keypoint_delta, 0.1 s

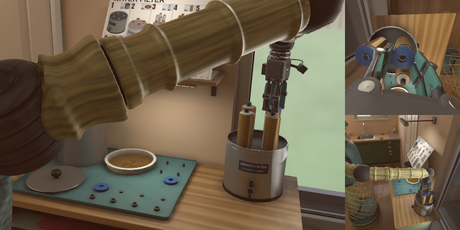R 340 302 1126, 0 100 0, -56 0 -83, 48. Base. Camera 631, 1 30 96, 100 -3 0

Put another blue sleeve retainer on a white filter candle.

R500510498494499495507500512 B500500500
